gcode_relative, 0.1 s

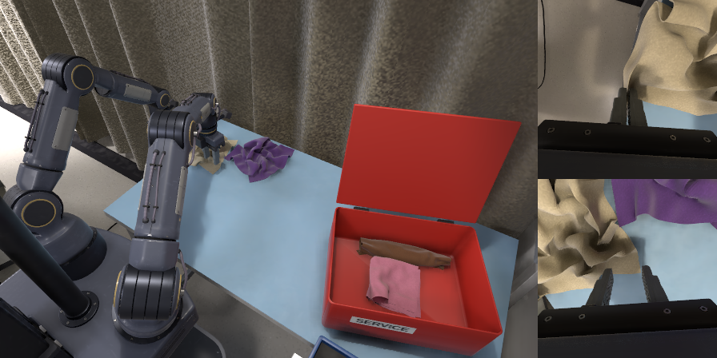R 569 78 53, 0 0 -100, -14 -99 0, 40. L 548 267 23, 0 0 -100, 15 -99 0, 2. Base. Camera -75 -577 868, 59 38 -72, 54 -84 0

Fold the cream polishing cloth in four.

T1 G91 G1 X-1.9 Y1.1 Z-6.4 A0.1 B0.1 C-0.3 S39.6
T2 G91 G1 X0.0 Y0.0 Z0.0 A0.0 B0.0 C0.0 S0.2
